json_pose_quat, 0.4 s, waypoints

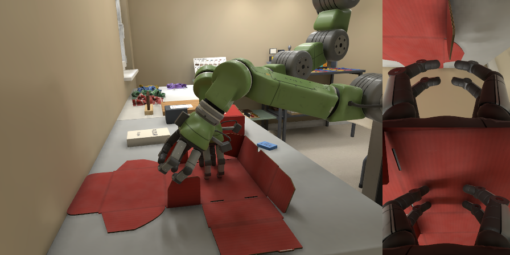R 539 -19 12, 1 0 -100, -1 100 0, 63, tips 18 -40 141, 18 39 141, -18 41 141, -18 -40 141. L 669 138 92, 63 0 -78, -1 100 0, 24, tips 18 21 130, 18 -19 129, -18 -18 129, -18 18 129. Base. Camera 666 675 346, -11 -96 -28, -99 12 -4
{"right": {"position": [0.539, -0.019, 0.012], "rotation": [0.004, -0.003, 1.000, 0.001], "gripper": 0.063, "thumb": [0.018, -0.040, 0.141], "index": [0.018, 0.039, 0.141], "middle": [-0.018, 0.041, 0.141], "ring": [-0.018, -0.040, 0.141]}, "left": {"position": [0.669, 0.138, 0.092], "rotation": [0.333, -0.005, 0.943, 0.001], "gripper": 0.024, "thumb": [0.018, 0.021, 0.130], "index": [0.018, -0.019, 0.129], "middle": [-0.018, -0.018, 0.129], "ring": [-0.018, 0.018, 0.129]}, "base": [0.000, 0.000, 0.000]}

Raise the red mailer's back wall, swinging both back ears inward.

{"right": {"position": [0.535, -0.021, -0.012], "rotation": [-0.002, -0.002, 1.000, -0.002], "gripper": 0.078, "thumb": [0.018, -0.038, 0.142], "index": [0.018, 0.056, 0.144], "middle": [-0.018, 0.034, 0.142], "ring": [-0.018, -0.039, 0.142]}, "left": {"position": [0.673, 0.141, 0.089], "rotation": [0.339, -0.005, 0.941, 0.003], "gripper": 0.026, "thumb": [0.018, 0.021, 0.131], "index": [0.018, -0.021, 0.130], "middle": [-0.018, -0.021, 0.130], "ring": [-0.018, 0.021, 0.130]}}
